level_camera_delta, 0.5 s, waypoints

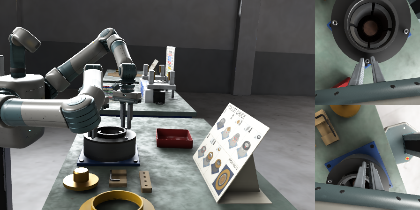R -255 399 1296, 0 100 0, -90 0 44, 11. L -129 400 1455, 0 100 0, -91 0 41, 21. Base. Camera 520, 1 20 98, 100 -5 0

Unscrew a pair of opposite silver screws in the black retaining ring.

R501500500500650500515 L501499500500649500500 B500500500
